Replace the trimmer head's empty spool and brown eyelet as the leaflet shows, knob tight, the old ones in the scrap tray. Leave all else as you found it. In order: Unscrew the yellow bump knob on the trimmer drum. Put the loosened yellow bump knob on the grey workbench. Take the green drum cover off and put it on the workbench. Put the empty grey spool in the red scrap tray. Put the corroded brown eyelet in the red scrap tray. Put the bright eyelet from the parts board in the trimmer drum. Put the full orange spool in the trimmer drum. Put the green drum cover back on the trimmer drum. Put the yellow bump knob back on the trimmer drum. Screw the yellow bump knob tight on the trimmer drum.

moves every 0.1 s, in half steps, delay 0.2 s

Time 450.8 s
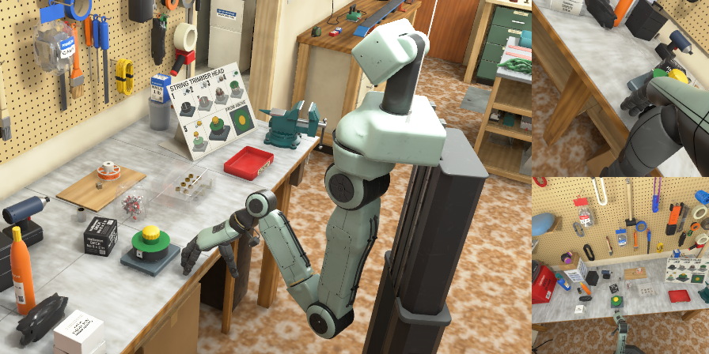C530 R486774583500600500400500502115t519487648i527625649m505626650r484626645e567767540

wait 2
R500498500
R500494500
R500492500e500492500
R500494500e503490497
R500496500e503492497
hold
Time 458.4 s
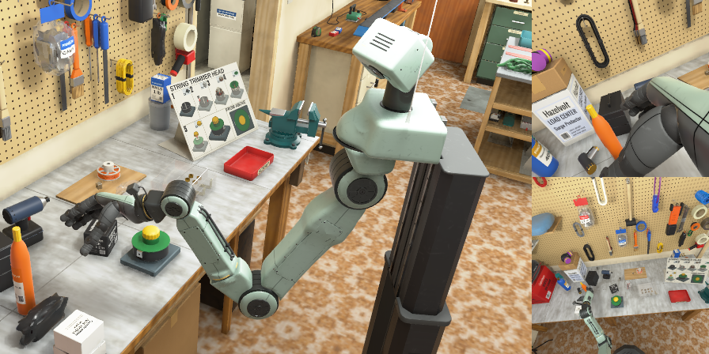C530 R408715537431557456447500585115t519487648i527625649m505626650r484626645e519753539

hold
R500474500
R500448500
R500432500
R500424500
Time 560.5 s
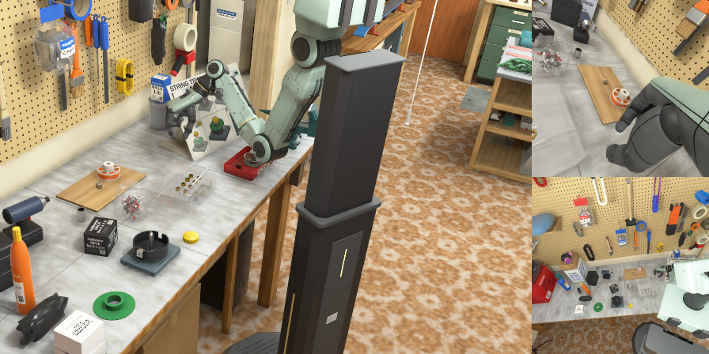C530 R443740728497599487405494470011t519535649i521578650m508552589r487548580e523726693

R409512455494492500500
R412520454496492500500
R414526453496490500500
R416532452496490500500
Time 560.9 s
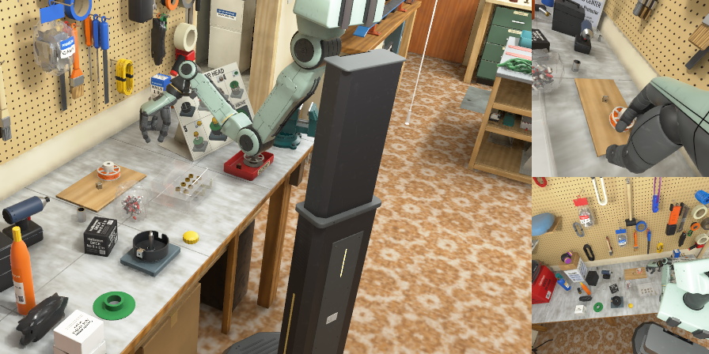C530 R420742717501598482407494462012t519534649i521578650m508552589r487548580e508720695

R418538451496490500500
R421548453496490500500
R428552454496490500500
R440554458496490500500
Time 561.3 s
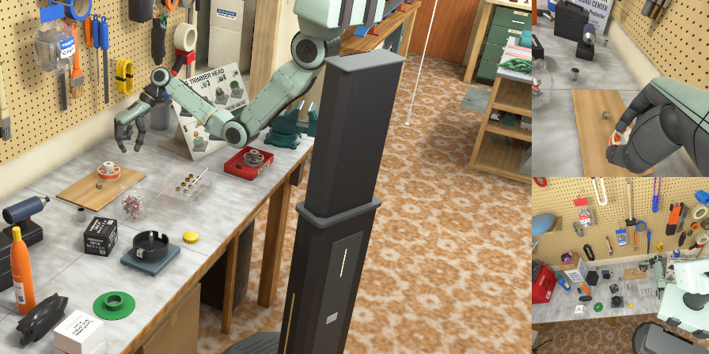C530 R404748707505598479410495456012t519534649i521578650m508552589r487548580e498715695

R451552465496492501500
R458552468496494501500
R465548475498494501500
R477538483498496501500
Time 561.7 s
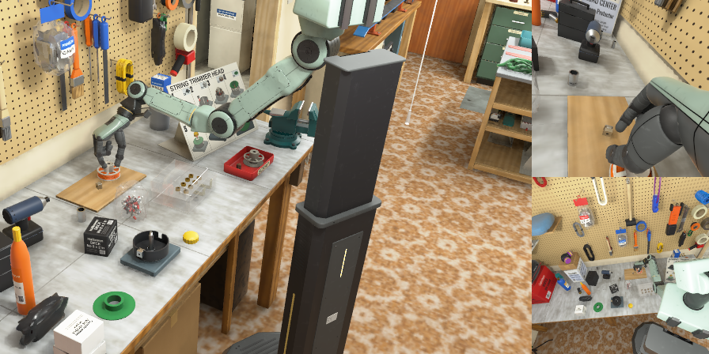C530 R390760698509597476414495449012t519534649i521578650m508552589r487548580e486706695

R491518493
R500506500501500502500
hold
hold
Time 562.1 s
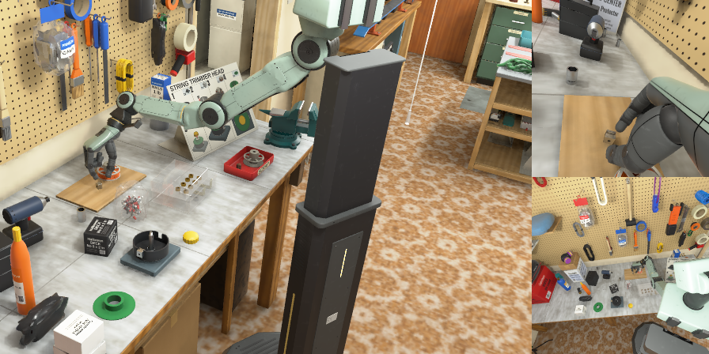C530 R384767693510596474416494446012t519534649i521578650m508552589r487548580e479700696

R500500500
R497500499
R494504489503492503500
R492506479509482507500
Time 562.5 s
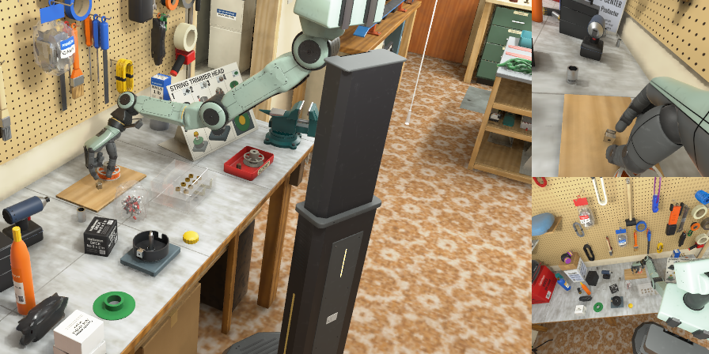C530 R385767694509596475416494446012t519534649i521578650m508552589r487548580e480701696

R492512477509482507500
R494520483507486506500
R496522489504492505500
R499520496
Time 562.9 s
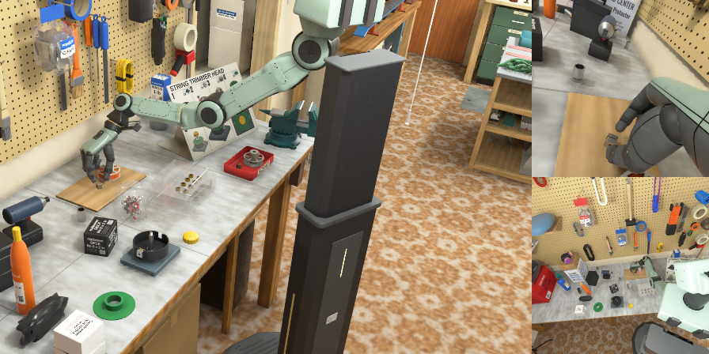C530 R383770690508598481423494437012t519534649i521578650m508552589r487548580e476698694

R503512501
hold
R500500500
Rt500502500
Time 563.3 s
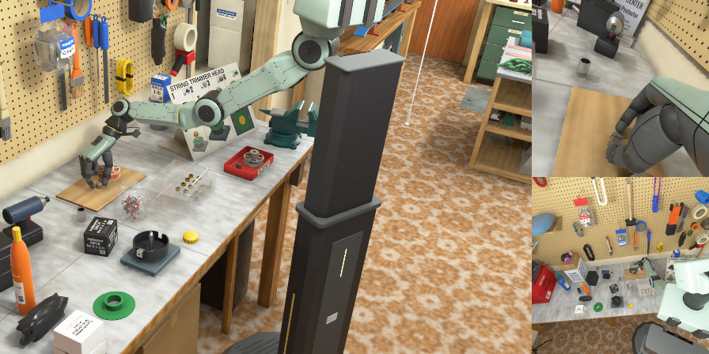C530 R382773689507598482424493435012t519534649i521578650m508552589r487548580e476697694

Rt500506500i500497500
hold
Rt500505500i500496500
Rt500505500i500496500
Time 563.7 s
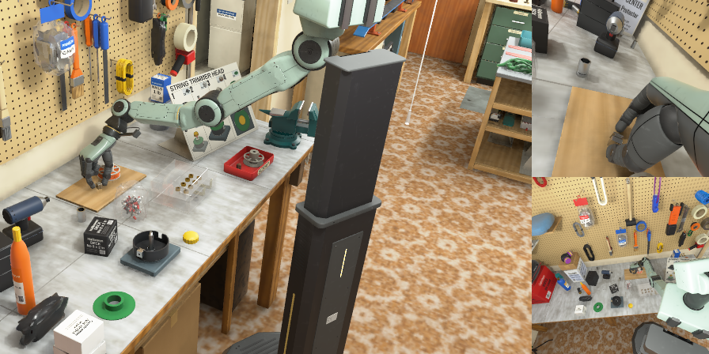C530 R382773689507598482424493435010t519536649i521577650m508552589r487548580e476697694

Rt500505500
Ri500496500
Rt501506498i501495498r500500499
Rt501512496i502488496m500500497r500500497
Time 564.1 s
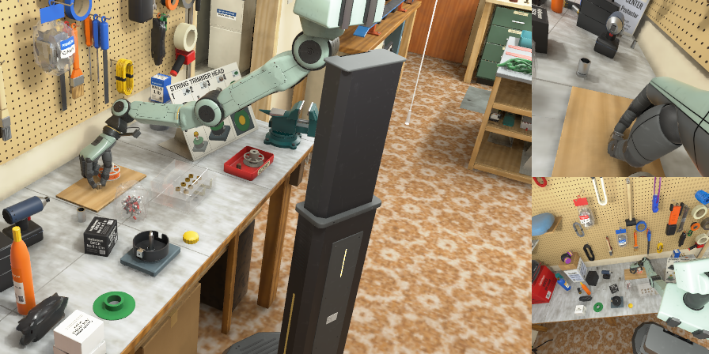C530 R382773689507598482424493435002t519542649i521574650m508552589r487548580e476697694

Rt502518493i503482493m500500496r500500496
Ri503483494
Rt502518494i503482494m500500496r500500497
Rm500500496r500500497
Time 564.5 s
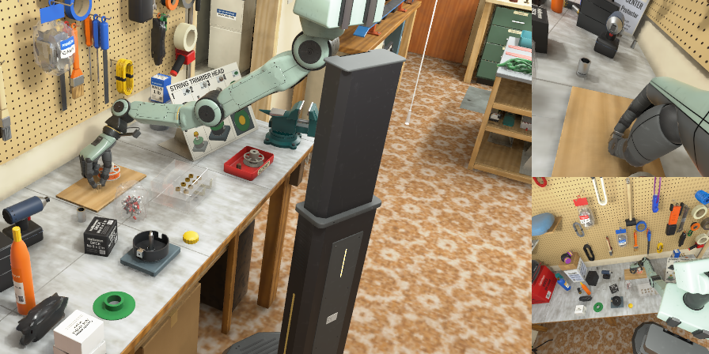C530 R382773689507598482424493435000t519544648i521572650m508552586r487548576e476697694

Rm500500496r500500497
Rm500500496r500501497
R500490500m500500496r500501497
R500478500
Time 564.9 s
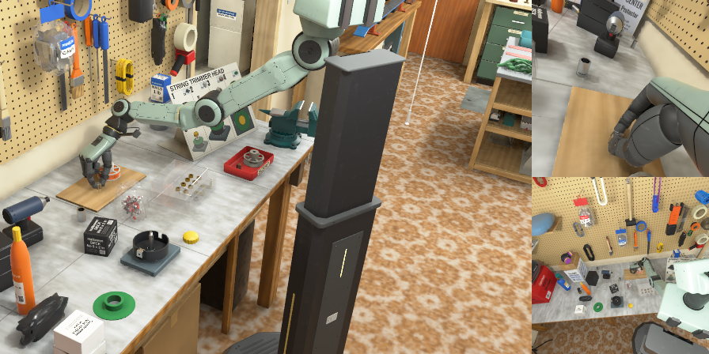C530 R382773689507598482424493435000t519544648i521572650m508552582r487548573e476697694

R502474499m500501497r500501497
R502474499
R500474500
R498474501m500501499r500502499
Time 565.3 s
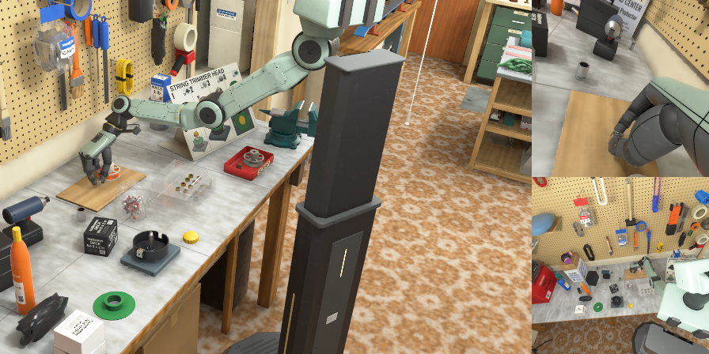C530 R382770689506598483424493435000t519544648i521572650m509553578r487550570e477699693

R500484500
R500494500
hold
hold
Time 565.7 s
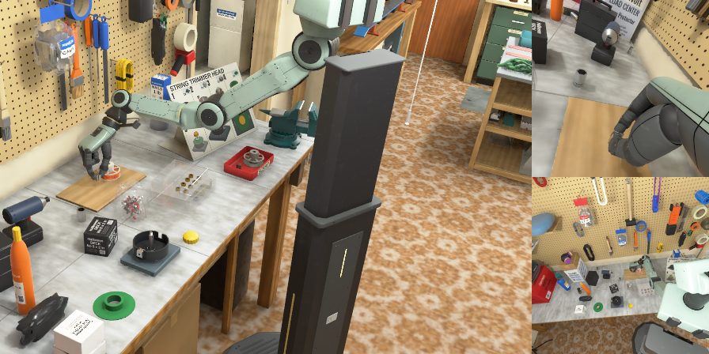C530 R382765689506598482424493435000t519544648i521572650m509554576r487552568e478700693

R496478482500498500500
R492454462500496500500
R494438443500494500500
R495430429500492500500
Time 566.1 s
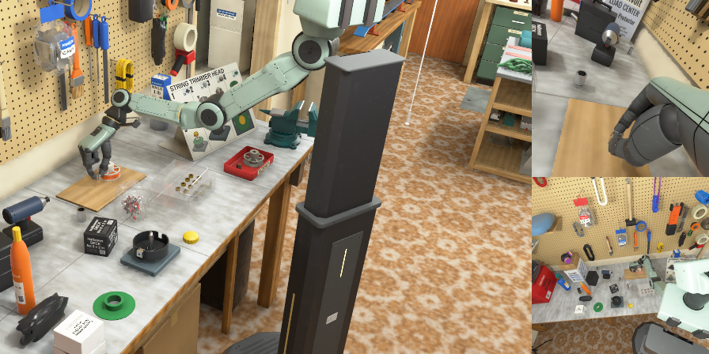C530 R381761686507598482425493434000t519544648i521572650m509554576r487552568e478700691

R501428423500492500500
R508434418499492498500
R517442415499492498500
R523448413497492499500
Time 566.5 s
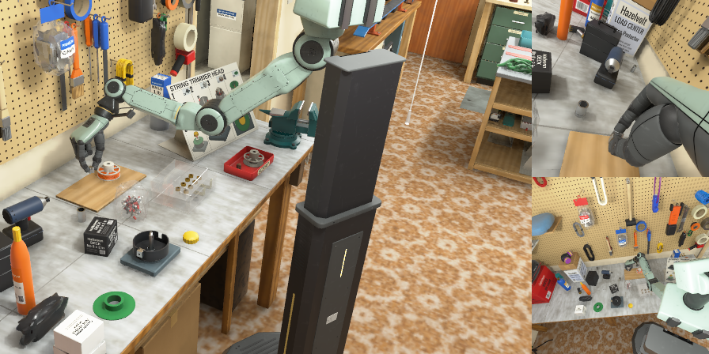C530 R381748673507598483428493431000t519544648i521572650m509554576r487552568e478702686

R533454411497492499500
R540462413499492498500
R548472412499492498500
R555480413497490499500
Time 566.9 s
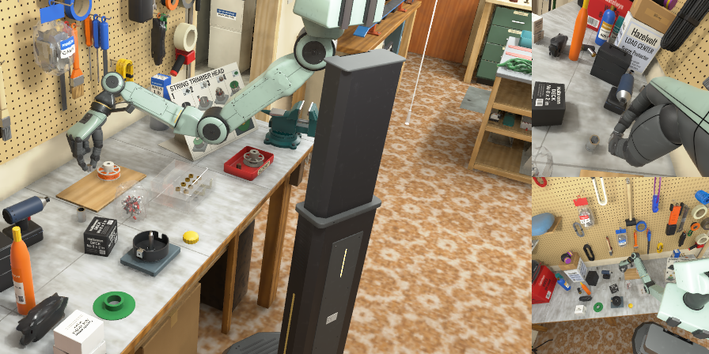C530 R385736654508598484432493427000t519544648i521572650m509554576r487552568e480705677

R563490417497490499500
R569498421499492498500
R576508429499492498500
R581516436500490500500
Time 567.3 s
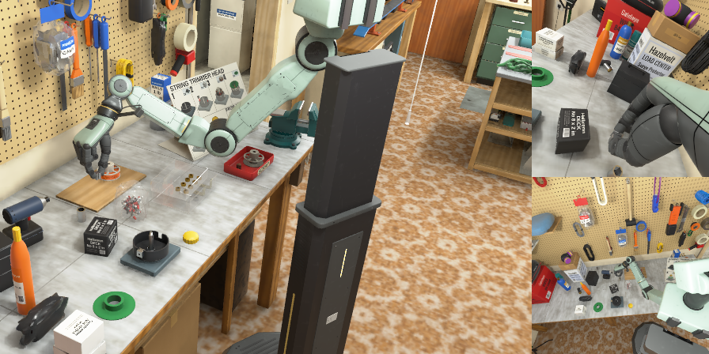C530 R397731634509598484437493423000t519544648i521572650m509554576r487552568e486711668

R584524443499490498500
R586532451497492499500
R589542463497492499500
R589548476499492498500
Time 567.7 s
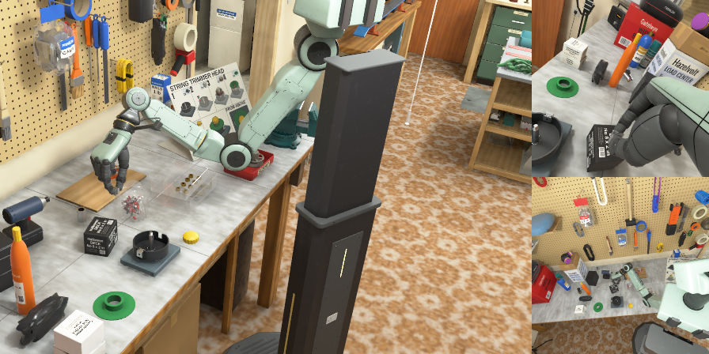C530 R415734620510598485442494419000t519544648i521572650m509554576r487552568e499719663

R589552486499492498500
R585556494499492498500
R571552501499492498500
R553544506
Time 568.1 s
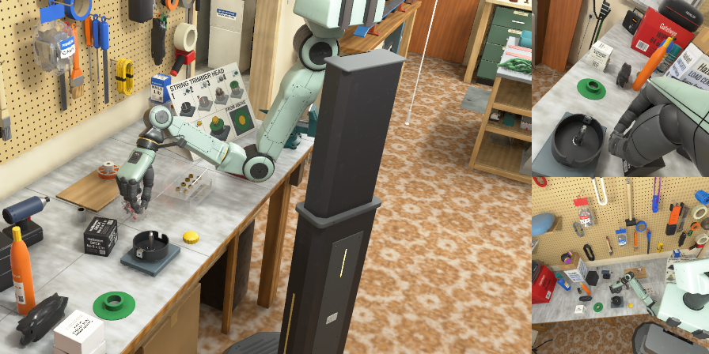C530 R434745613511598485447493415000t519544648i521572650m509554576r487552568e517727662

R529540504
R509534501500498500500
R500520500
Rt503518494
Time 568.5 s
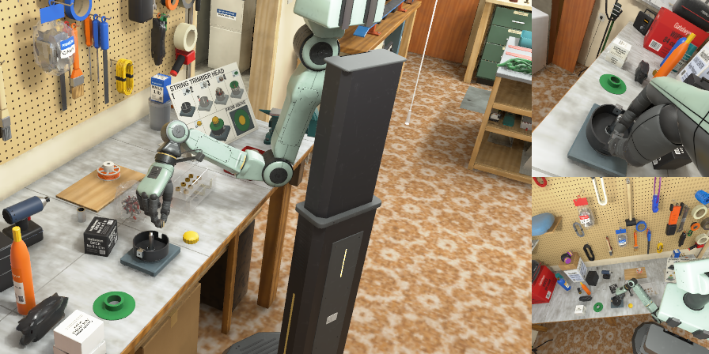C530 R447755613512598486450493414000t519544648i521572650m509554576r487552568e530730664

hold
hold
hold
R500504500500502500500
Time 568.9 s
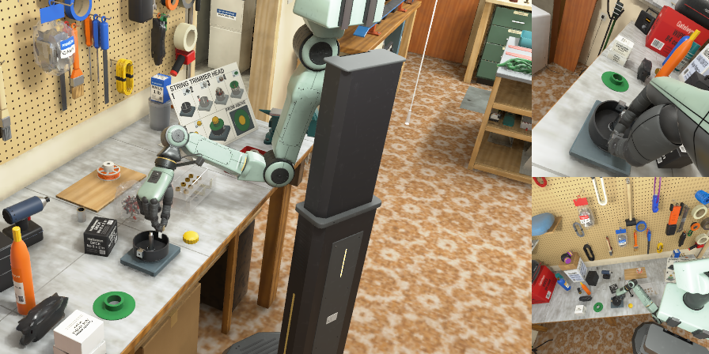C530 R447758613512598486451494413000t519544648i521572650m509554576r487552568e531731664

R498508501
R500508500
R500506500
R501508502
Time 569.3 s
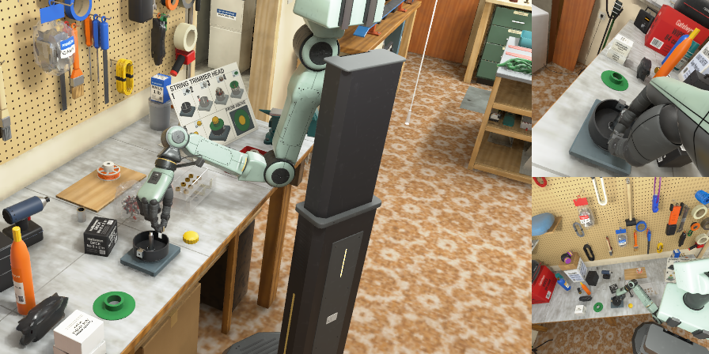C530 R446759614512598486450494414000t519544648i521572650m509554576r487552568e531731664

R501508502
hold
hold
hold
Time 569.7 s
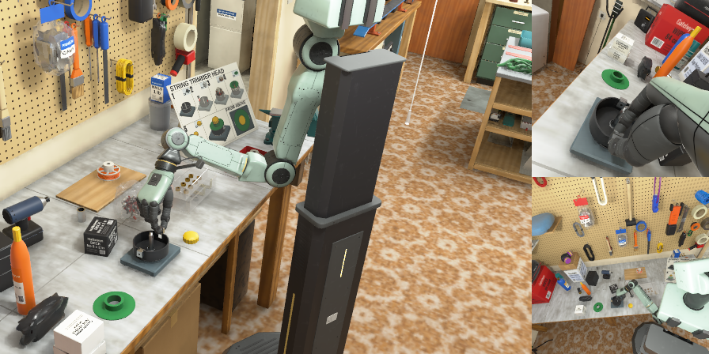C530 R446760614512598486450494414000t519544648i521572650m509554576r487552568e532731664

R500506500
R500514500
R500516500
R500514500
R500512500
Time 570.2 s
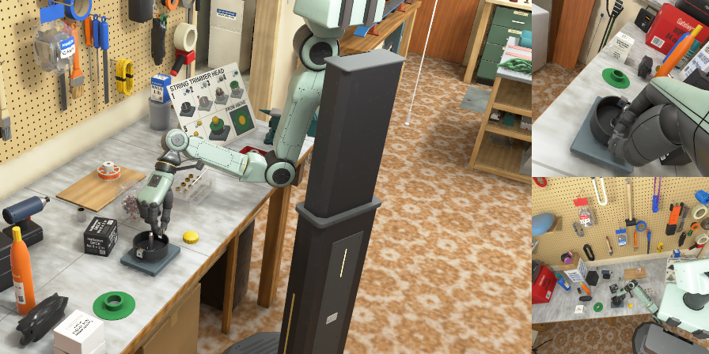C530 R446762614512598486450494414000t519544648i521572650m509554576r487552568e532731664

R500510500
hold
hold
Rt502514496i502487496
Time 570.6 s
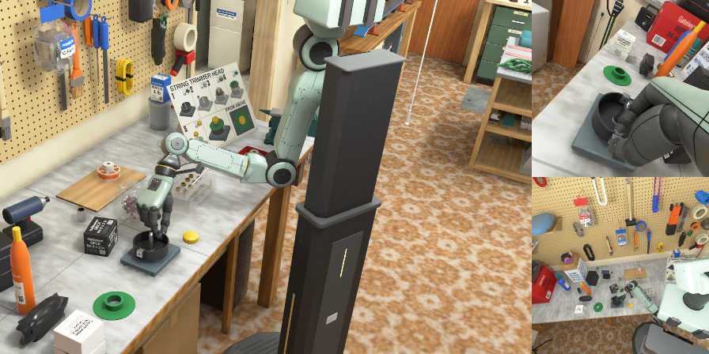C530 R446764614512598486450493414000t520544648i521572650m509554576r487552568e533731664

Rt501505499i501495499
Rt500499500i500501500
hold
Rt500499500i500501500
hold
Rt500497500i499503500
Rt500496499i499504499
Rm500500501r500500501
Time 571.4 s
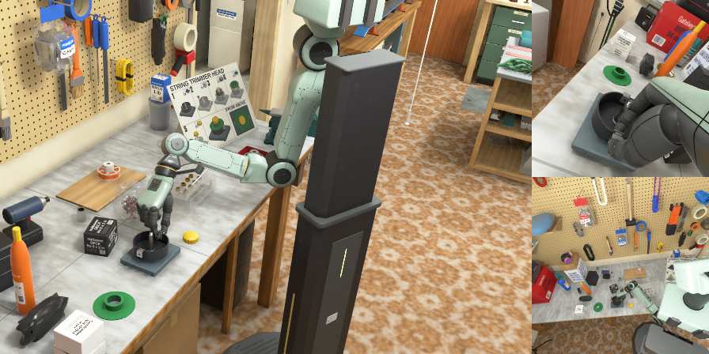C530 R446765614512598486450494414004t519541649i521574650m509554576r487552568e533731664

Rt500496500i500501500m500501504r500498505
Rm500498508r500499506
Ri500499501m499498509r500499506
Rm499499507r500499506
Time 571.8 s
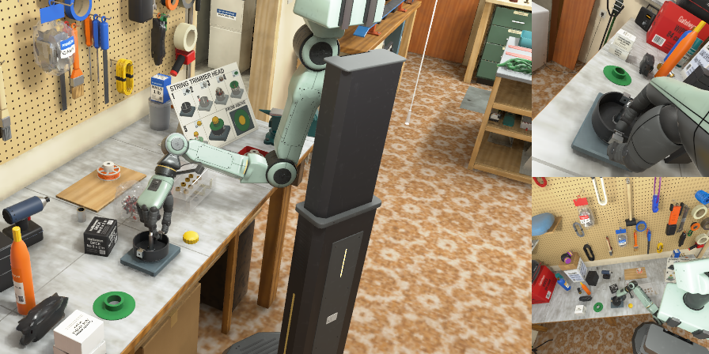C530 R446765614512598486450494414011t519537648i521578650m509555578r487551571e533731664

Rm499501504r500498505
Rm500500503r500498504
R500496500
R500480500m500500502
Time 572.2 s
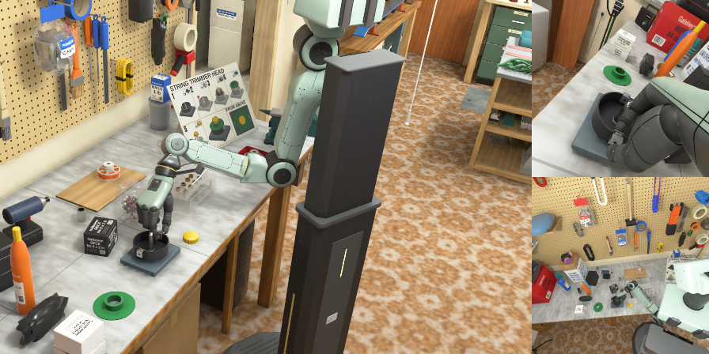C530 R446765614512598486450494414010t519535649i521577650m508553587r487549577e533731664

R499460503499502498500
R494446513498514494500m500500501
R489438521495526493500
R486436531495530491500
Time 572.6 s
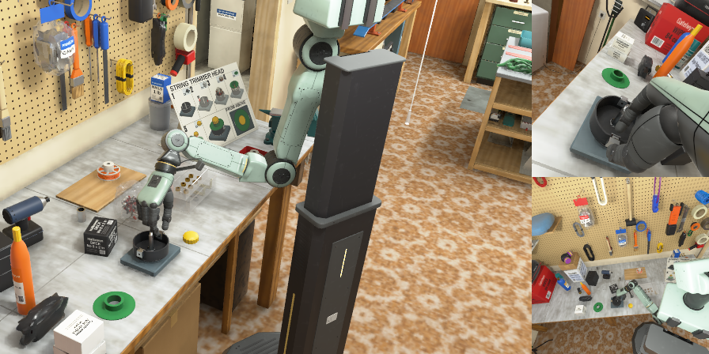C530 R446760614512598485449494414010t519535649i521577650m508553589r487548579e532731664

R482436537495532491500
R477440541495534491500
R475448543495536491500i500501500
R475454548493536492500
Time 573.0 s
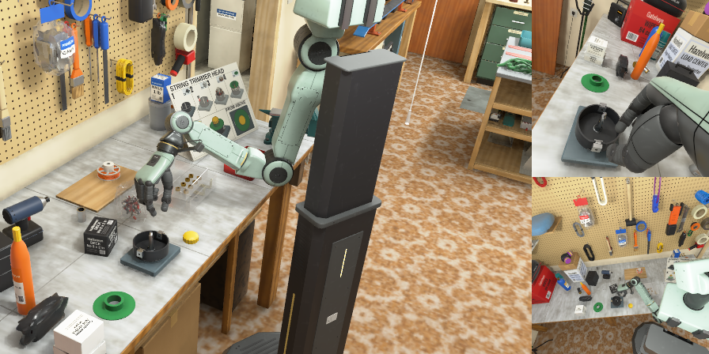C530 R443746620514597478431494428010t519535649i521577650m508553590r487548579e530730665

R475456552491534493500t500498500
R473460555492532495500t500497500i499502500
R471466555493534494500t500499500i499501500
R470472556492534495500t500496500i499504500
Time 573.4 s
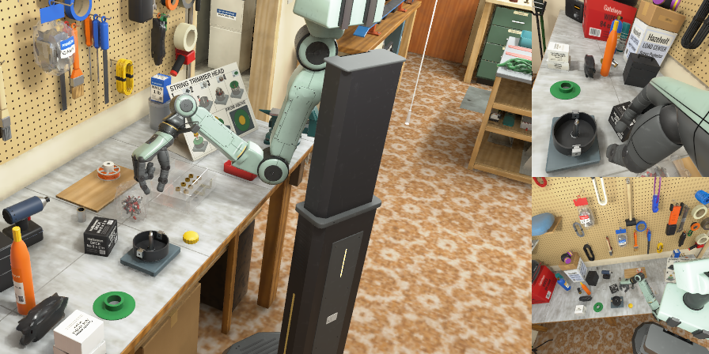C530 R438735630512594469414495449011t519535649i521578650m508553590r487548579e527730667

R468476559492534495500t501499500i500501500
R467480561492534496500t501496500i500504500
R466484564491534499500t500499500i500501500
R466490564491536499500t500496500i499504500
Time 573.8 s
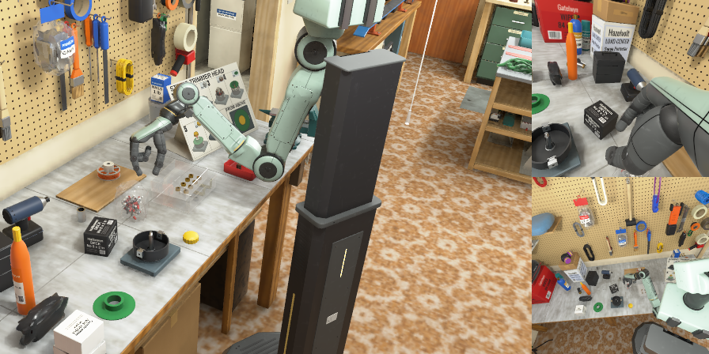C530 R431728643507591460404496474016t519532649i520580650m508553590r487548579e524729670

R468494563490536497500t500499500i500501500
R468498563491534499500t500496500i499504500
R466504564492534501500t500499500i500501500
R466508564490536502500t500497500i499504500
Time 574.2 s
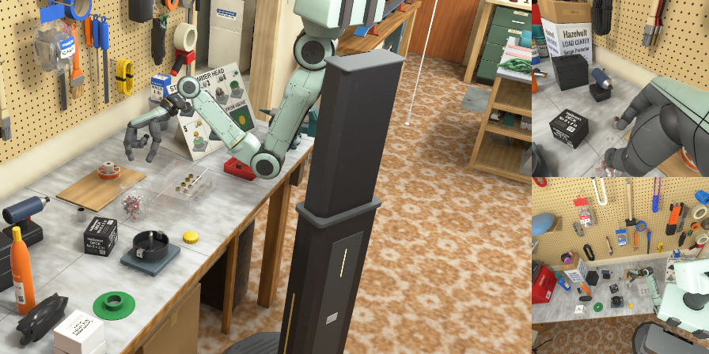C530 R423725657497588452400497501020t519529649i520583650m508553590r487548579e523729673

R466512564490536502500t500499500i500501500
R468516563492534501500t500496500i499504499
R467520561492534503500t500499500i500500499
R467526561491536503500t500497500i499504500
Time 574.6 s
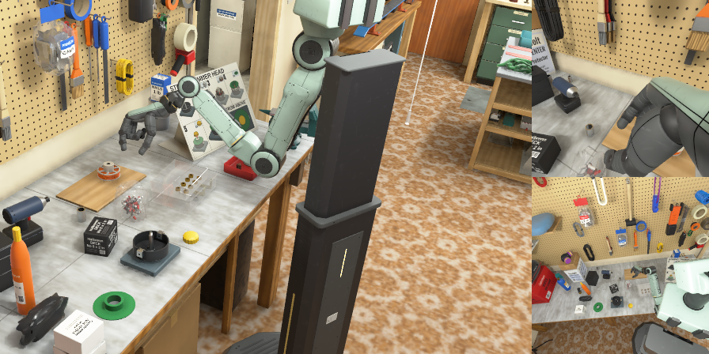C530 R415726671483584448404497528024t519526649i520586650m508553590r487548579e524729675

R468528559491536505500t500495500i500506500
R470532556491536505500
R471536553491536505500i500503500
R472540551494536507500
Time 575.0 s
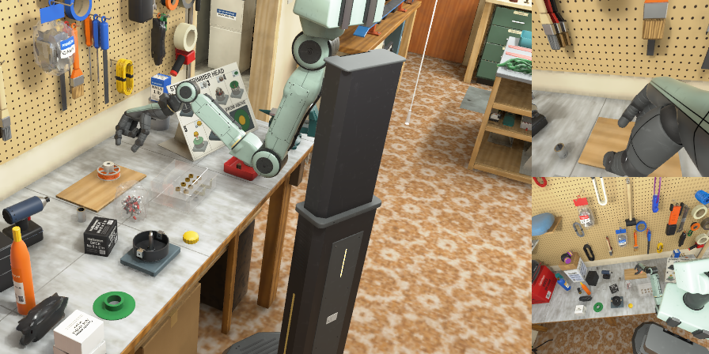C530 R407731685467579448414499552029t519523649i519590650m508553590r487548579e525729675

R471544549494536507500
R472550545495536508500
R475554541495536508500
R477556536495536508500
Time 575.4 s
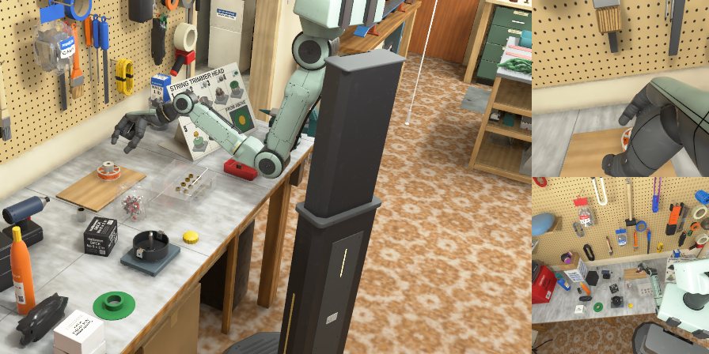C530 R400739697451574454431500573034t519520649i520593650m508553590r487548579e527730675

R478558534495536508500
R480556527496532508500
R484548521498528507500
R491530510500518504500
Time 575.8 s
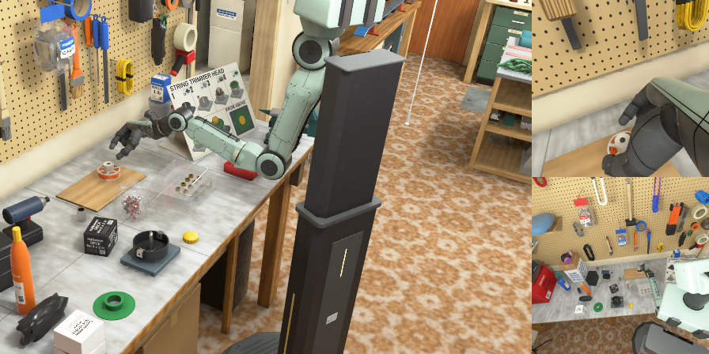C530 R394751707436568465453501588034t519520649i520593650m508553590r487548579e528730674

hold
hold
hold
R489514506
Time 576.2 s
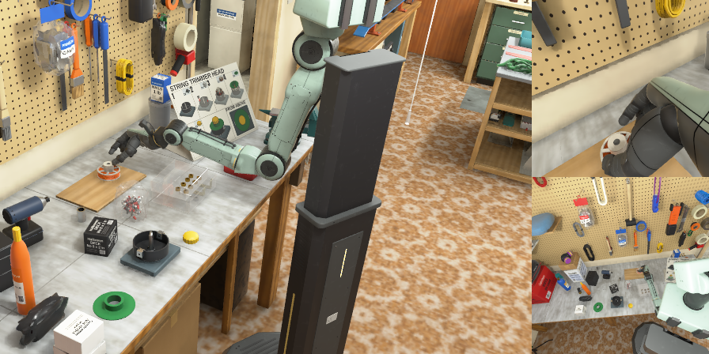C530 R392758710429566474465500594034t519520649i520593650m508553590r487548579e528730673

R478528510i500499500
R480532510
R488532507t500502500i500498500
R492528503t500503500i500498500
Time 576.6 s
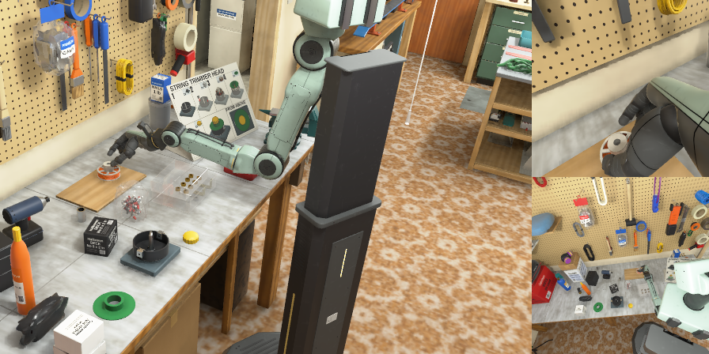C530 R390761711429566474465500594034t519520649i520593650m508553590r487548579e526729674

R498524501t501507499i501494499m500500498r500501498
R502514499t500501500i500498500m499500500r500501500
Rt500498500i500501500m500500501r500500501
Rm500500501
